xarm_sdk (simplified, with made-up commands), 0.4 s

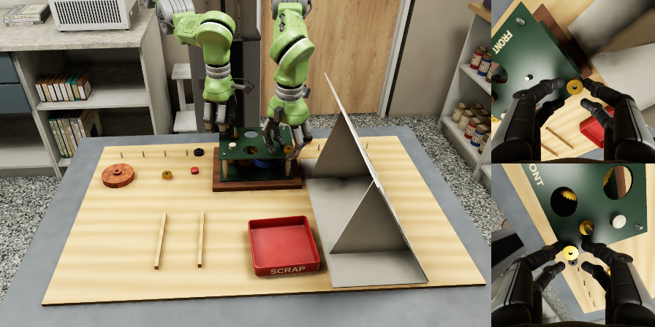R 493 -62 120, 0 0 -100, 91 -42 0, 27, tips 18 -22 147, 18 20 147, -18 21 146, -18 -21 147. L 624 85 118, 0 0 -100, 71 71 0, 26, tips 18 21 146, 18 -21 146, -18 -21 146, -18 20 146. Base. Camera 1406 -113 698, -78 10 -61, 14 99 -2
right.set_servo_cartesian([493.4, -61.8, 120.0, -180.0, 0.1, 65.0])
right.set_gripper_position(180)
right.move_thumb(18.3, -22.2, 146.9)
right.move_index(18.4, 20.4, 146.5)
right.move_middle(-18.4, 21.1, 146.2)
right.move_ring(-18.4, -21.4, 146.9)
left.set_servo_cartesian([624.3, 84.6, 118.0, -179.9, 0.1, 135.0])
left.set_gripper_position(175)
left.move_thumb(18.4, 21.3, 146.4)
left.move_index(18.4, -20.6, 146.2)
left.move_middle(-18.4, -21.2, 146.5)
left.move_ring(-18.4, 20.2, 146.2)
base.move(0.0, 0.0, 0.0)

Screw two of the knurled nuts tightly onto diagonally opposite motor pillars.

right.set_servo_cartesian([483.9, -72.0, 118.8, -180.0, 0.0, 64.8])
right.set_gripper_position(169)
right.move_thumb(18.7, -20.9, 146.7)
right.move_index(18.4, 20.3, 146.6)
right.move_middle(-18.4, 21.0, 146.2)
right.move_ring(-18.4, -21.3, 147.0)
left.set_servo_cartesian([630.8, 79.0, 117.8, -179.7, 0.0, 134.9])
left.set_gripper_position(174)
left.move_thumb(18.3, 20.5, 146.3)
left.move_index(18.4, -20.3, 146.2)
left.move_middle(-18.4, -21.3, 146.4)
left.move_ring(-18.4, 20.5, 146.2)
base.move(0.7, 0.6, 0.0)
